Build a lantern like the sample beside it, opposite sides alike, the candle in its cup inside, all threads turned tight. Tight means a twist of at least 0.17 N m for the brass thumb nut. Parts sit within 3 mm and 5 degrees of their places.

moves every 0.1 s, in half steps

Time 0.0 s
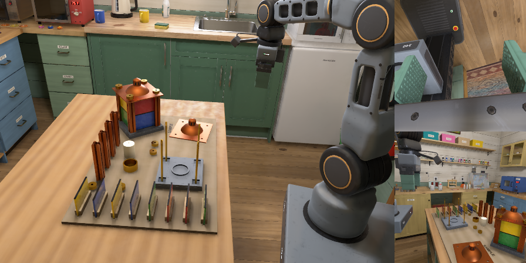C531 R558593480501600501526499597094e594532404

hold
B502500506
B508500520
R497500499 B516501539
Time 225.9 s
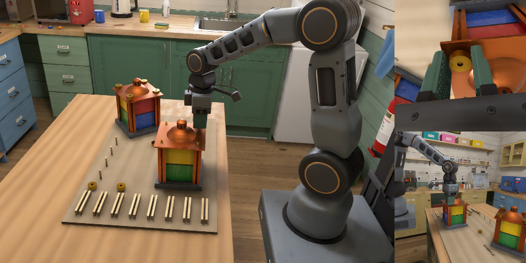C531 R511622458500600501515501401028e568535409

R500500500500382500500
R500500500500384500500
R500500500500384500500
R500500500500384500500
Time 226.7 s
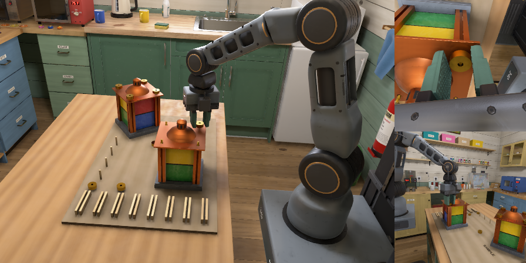C531 R511622458500600501594500534028e568535409

R500500500500384500500
R500500500500384500500
R500500500500386500500
R500500500500384500500
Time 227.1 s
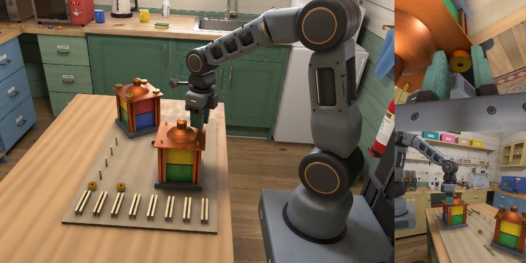C531 R511622458500600501533499594028e568535409

R500500500500386500500
R500500500500386500500
R500500500500384500500
R500500500500384500500
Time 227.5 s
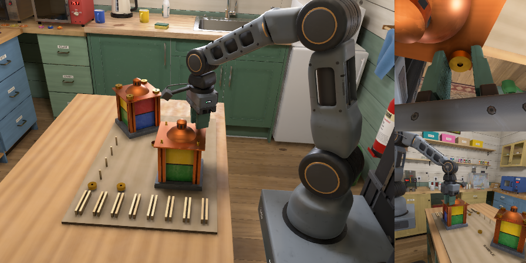C531 R511622458500600501448499586028e568535409

R500500500500384500500
R500500500500386500500
R500502500500386500500
R500502500500384500500
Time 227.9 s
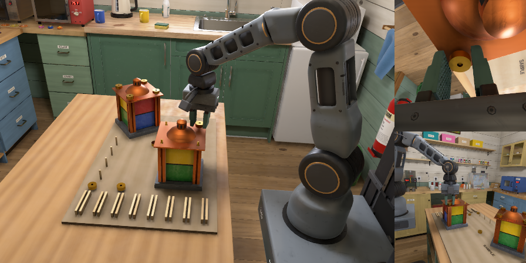C531 R511622458500600501401500514028e568535409

R500504500500386500500
R500504500500392500472
R500502500500434500500
R500500500500476500500
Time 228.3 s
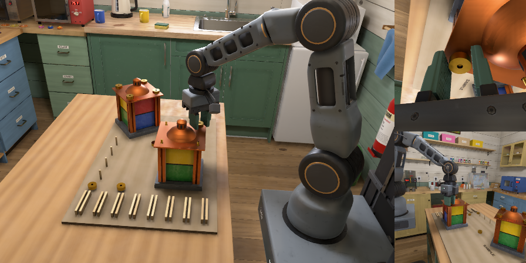C531 R511623458500600501416501446027e568535409

hold
hold
hold
R500500500500508500500
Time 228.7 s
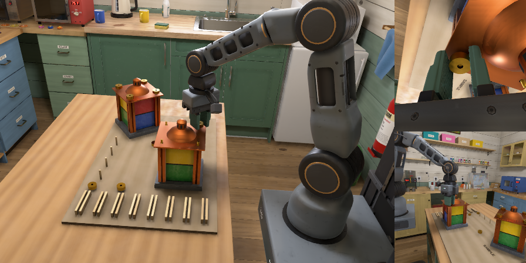C531 R511623458500600501417501445024e568535409

R500500500500548500500
R500500500500590500500
R500500500500610500500
R500500500500614500500
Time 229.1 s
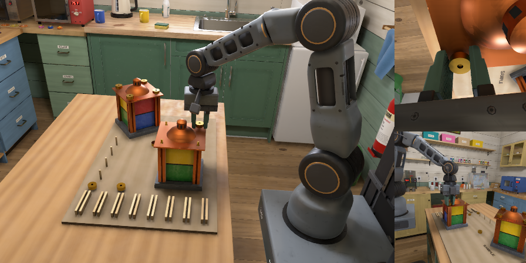C531 R511623458500600501400500509024e568535409

R500500500500612500500
R500500500500610500500
R500500500500610500500
R500500500500608500500
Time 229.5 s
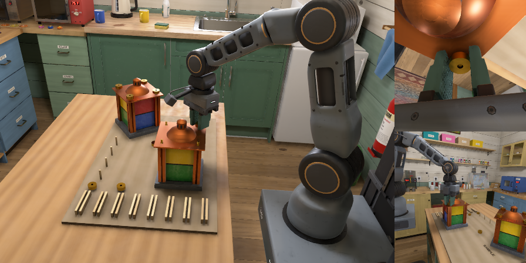C531 R511623458500600501440500580024e568535409

R500500500500578500500
R500500500500550500500
R500500500500536500500
R500500500500532500500
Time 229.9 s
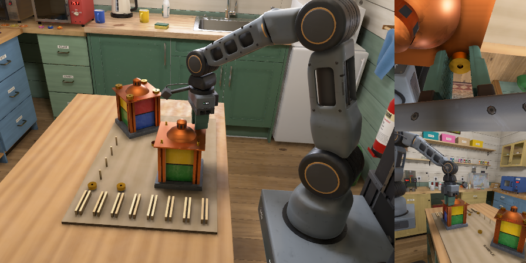C531 R511623458500600500475500597024e568535409

R500500500500530500500
R500500500500530500500
R500500500500532500500
R500500500500532500500
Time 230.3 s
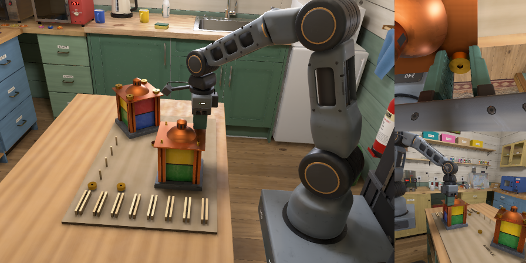C531 R511623458500600501499499600024e568535409

R500500500500532500500
R500500500500532500500
R500500500500532500500
R500500500500530500500
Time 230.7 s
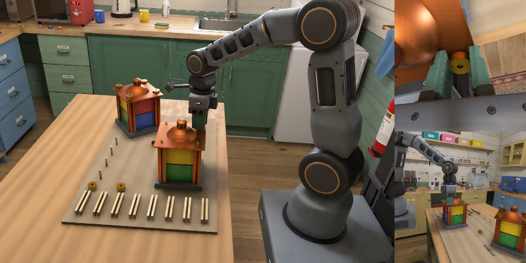C531 R511623458500600501523499597023e568535409

R500500500500518500500
R500500500500506500500
hold
hold
R500500500500518500500
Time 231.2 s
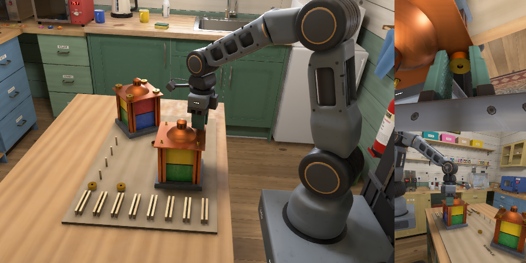C531 R511623458500600501527499596023e568535409

R500500500500532500500
R500500500500538500500
R500500500500536500500
R500500500500522500500
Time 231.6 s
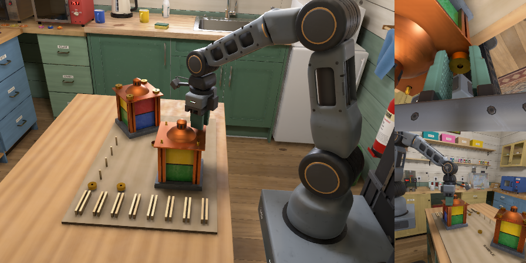C531 R511623458500600501550499587024e568535409

hold
hold
R500500500500502500510
R500500500500502500505
hold
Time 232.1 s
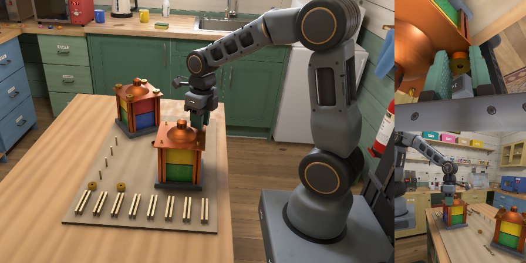C531 R511623458500600501553499585027e568535409

hold
hold
hold
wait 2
R498474501
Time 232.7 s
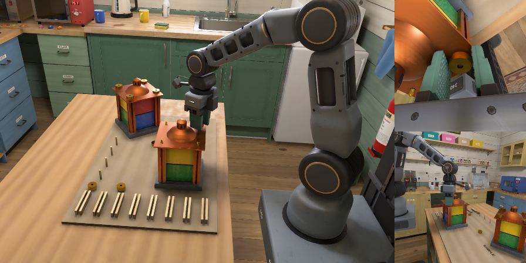C531 R511623458500600501553499585029e568535409

R493448498500496500508
R480430492500480500500
R463422485500460500500
R444428477500448500500
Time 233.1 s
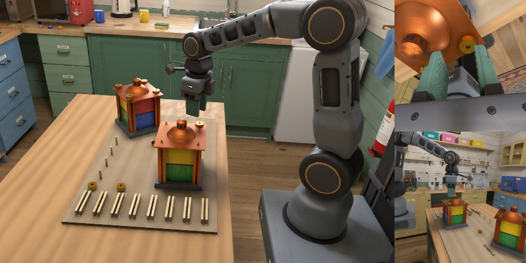C531 R507608457500600501540499592037e570534406

R429442472500442500500
R417468467499442498500
R410494465500444500500
R408516466498442501500
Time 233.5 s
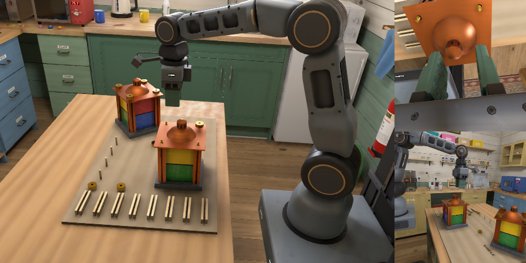C531 R489600450500600501497499600037e561537408

R414532466498442501500
R421552468500444500500
R429566472501444502500
R434574474501446502500
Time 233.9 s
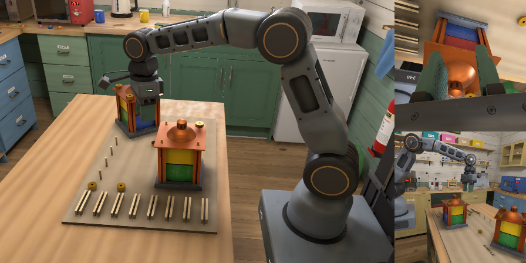C531 R471610443500600501454499589037e547543411

R437576475501446502500
R437576475498446501500
R437576475498446501500
R437576477501448502500
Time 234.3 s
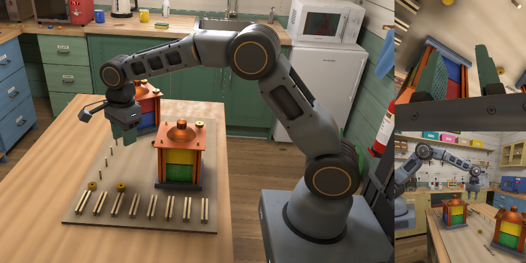C531 R457627437501600500422500563037e534553412

R437576475501446502500
R437576475501446502500
R439574477501448502500
R444568479500452500500
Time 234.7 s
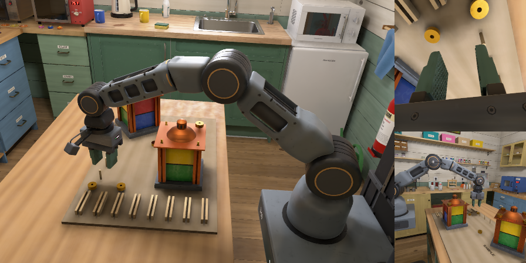C531 R443643431500600501404500527037e521567411

R451560481498458501500
R466542488499472503500
R481522494501484502500
R493508498
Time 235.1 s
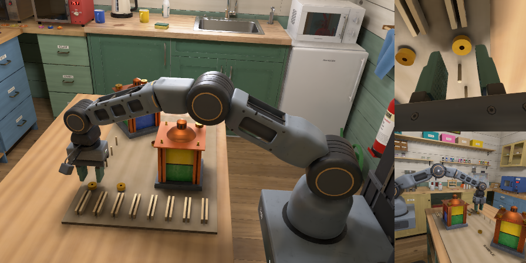C531 R435652428500600501400500504037e514579410

hold
hold
R500500500
R500504500
